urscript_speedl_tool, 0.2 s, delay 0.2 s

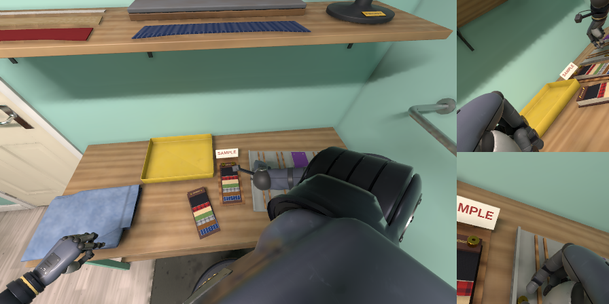R 116 712 419, -12 99 11, 33 -7 94, 4, tips 16 33 123, 16 60 124, 6 43 73, -10 40 65, -21 40 58. L -400 605 104, 22 87 44, -40 50 -77, 0, tips 21 -44 80, 18 -48 125, 6 -44 75, -10 -40 66, -22 -38 60. Base. Head -42 52. Camera 795, 0 79 62, 100 0 0

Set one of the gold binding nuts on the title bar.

speedl(in_tool([-0.187, 0.075, 0.045, 0.14, -0.26, -0.60]), a=5) # right
rq_move(219) # right
set_thumb([0.000, 0.000, 0.000]) # right
set_index([0.000, 0.000, 0.000]) # right
set_middle([0.000, 0.000, 0.000]) # right
set_ring([0.000, 0.000, 0.000]) # right
set_little([0.000, 0.000, 0.000]) # right
speedl(in_tool([0.000, 0.000, 0.000, 0.00, 0.00, 0.00]), a=5) # left
rq_move(255) # left
set_thumb([0.000, 0.000, 0.000]) # left
set_index([0.000, 0.000, 0.000]) # left
set_middle([0.000, 0.000, 0.000]) # left
set_ring([0.000, 0.000, 0.000]) # left
set_little([0.000, 0.000, 0.000]) # left
set_base([0.000, 0.000, 0.00])
set_head([0.00, 0.00])
